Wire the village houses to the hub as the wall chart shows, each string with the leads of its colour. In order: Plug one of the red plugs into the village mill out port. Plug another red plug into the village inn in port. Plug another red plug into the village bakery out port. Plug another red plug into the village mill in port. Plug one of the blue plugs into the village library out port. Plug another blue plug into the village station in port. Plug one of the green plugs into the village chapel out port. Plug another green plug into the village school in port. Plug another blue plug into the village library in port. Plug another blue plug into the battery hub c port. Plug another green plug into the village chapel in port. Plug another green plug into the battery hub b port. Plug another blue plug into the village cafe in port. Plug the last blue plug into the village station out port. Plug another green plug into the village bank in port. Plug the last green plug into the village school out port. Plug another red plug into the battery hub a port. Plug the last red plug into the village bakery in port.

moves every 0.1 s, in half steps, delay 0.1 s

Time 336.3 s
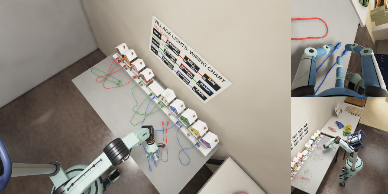C570 R532802236527560425429460442034t500475646i522512647m478513647e472695249

R502506496
hold
hold
hold
hold
R497516479
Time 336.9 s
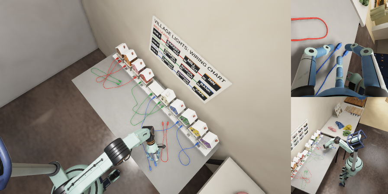C570 R532803236526560425428460443034t500475646i522512647m478513647e473696249

R495530461500502500500
R499532460
R506524470i499500500m501500500
R506520481t500504499i495497498m505497498
R503516490t500504500i496498500m504498500
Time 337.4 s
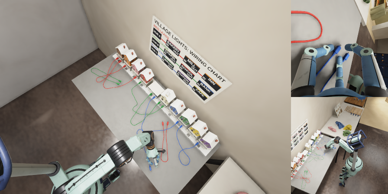C570 R533809228526560424428460444033t500476646i521512647m478513647e476698247

R501514494t500501500i497498499m502498499
R500512496t500502500i494497498m505496498
R498512498t500504499i490494495m508493496
R498512498
R498510498t500502500i493496497m505495498
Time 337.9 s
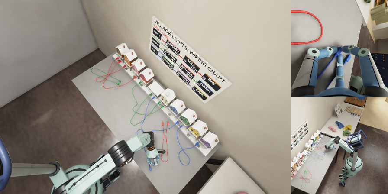C570 R533811227526560425428460443013t500486643i512507643m488509643e477699247

R498506498
R498502498i498499500m504495498
R498494498t500501501
R498482498m504494498
R500472498i500500501m502496499
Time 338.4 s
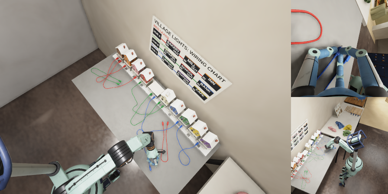C570 R533810227526560425428460443008t500485644i507504642m489508643e477699247

R500468500t500502500i503502502m499498501
R498468500t500501500i504502503m498499501
R500474500t500502500i503502502m499498501
R500484500m501498500
hold
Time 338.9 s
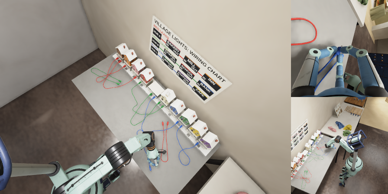C570 R533802227526560425428460443012t500485645i510506644m487508645e475693245

R500498500i499499500m503498499
Rt500502499
hold
R500500502t500504498i498499499m504496498
R503492504498494500500t500507497i494497497m508494496
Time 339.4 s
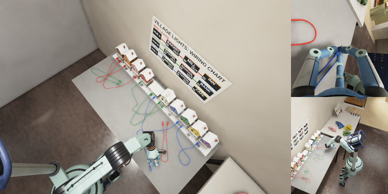C570 R533802227526560424428460443011t500486645i509505644m488509646e474692245

R509480509498486500500t500508496i492496495m510493494
R514468514498478498500t500508496i493496496
R520456519498470498500t500508496i496498498m509492494
R522450521496466498500t500510495i495497497m511490492
R523448523496466498500t500512494i493496496m514488491
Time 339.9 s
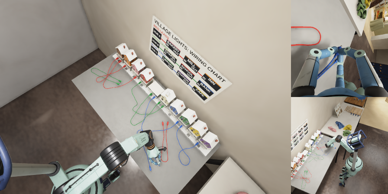C570 R537794230541559430440460431005t500487645i504503642m489509645e471687244

R525448523496466498500t500513493i492495495m515487489
R526448521496464498500t500513493
R526448521498464498500i493495496
R525448523498464498500i494496496
R527452524499464496500
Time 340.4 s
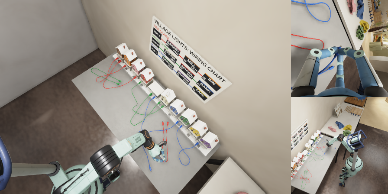C570 R545779237563556446464458416004t500488645i503502642m490509645e464675240

R529460526499464496500
R535472528499466496500t500515492i493495495m516485488
R540484533499466496500
R546492538499464496500
R547498540499462496500t500516490i491494493m519484485
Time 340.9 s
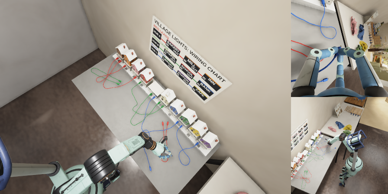C570 R554771246579553468492458410004t500488645i503502642m490508645e460669235

R547500540499464496500t500518489i489492492m521482483
R547502540500464496500t500519488i488492491m522481482
R546504538500464496500
R544508536500464496500
R540520531500464496500
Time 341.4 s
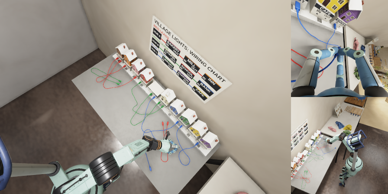C570 R567772258587550495520456412003t500488644i503502641m490508645e464671233

R537530527500466496500
R531540524500466496500t500519488i489493492m522481481
R529546524502466496500
R530548522502466496500
R530548522502466496500
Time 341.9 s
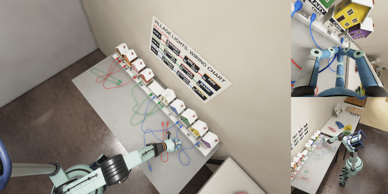C570 R576781266585547523545455423003t500488644i503502641m490508645e474680231

R530552522502464496500i490493493m521480481
R532552522502464496500
R531550524504466497500
R533546526504468499500
R535536527502474498500
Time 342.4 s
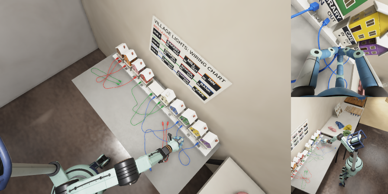C570 R584795273575544549566455440003t500488644i503502642m490508645e485695227

R533526526502484498500
R528516522502492498500t500520488i491493494m521479481
R518508516
R511502509t499518489i495495496m519480483
Rt499515492i500498500m515483488
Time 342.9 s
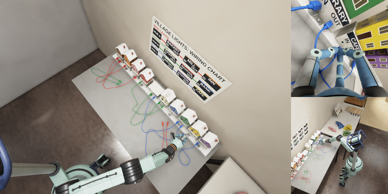C570 R591800279570543557571455447003t500488644i503502642m490508645e491707227

Rm515483487
R500500500
Rt499515491m515482487
hold
hold
